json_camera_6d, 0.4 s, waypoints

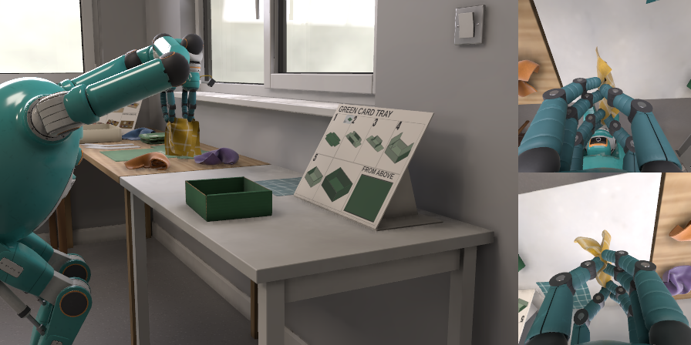R -289 -180 1965, 6 98 19, -34 -16 92, 0, tips 0 -10 145, 12 4 145, -12 3 147. L -229 -184 1986, -5 99 14, 34 15 -93, 0, tips 0 1 145, 12 -13 144, -12 -8 148. Base. Camera 365, -1 -99 -17
{"right": {"position": [-0.289, -0.180, 1.965], "rotation": [-0.937, 0.126, -0.327, -0.345, -0.162, 0.925], "gripper": 0.000, "thumb": [0.000, -0.010, 0.145], "index": [0.012, 0.004, 0.145], "middle": [-0.012, 0.003, 0.147]}, "left": {"position": [-0.229, -0.184, 1.986], "rotation": [0.939, 0.000, 0.345, 0.341, 0.150, -0.928], "gripper": 0.000, "thumb": [0.000, 0.001, 0.145], "index": [0.012, -0.013, 0.144], "middle": [-0.012, -0.008, 0.148]}, "base": [0.000, 0.000, 0.000]}

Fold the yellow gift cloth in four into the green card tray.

{"right": {"position": [-0.289, -0.180, 1.965], "rotation": [-0.934, 0.127, -0.335, -0.353, -0.161, 0.922], "gripper": 0.000, "thumb": [0.000, 0.002, 0.140], "index": [0.012, -0.002, 0.142], "middle": [-0.012, -0.008, 0.142]}, "left": {"position": [-0.229, -0.184, 1.986], "rotation": [0.936, -0.001, 0.353, 0.349, 0.150, -0.925], "gripper": 0.000, "thumb": [0.000, -0.009, 0.140], "index": [0.012, -0.011, 0.144], "middle": [-0.012, 0.008, 0.141]}, "base": [0.000, -0.009, 0.000]}
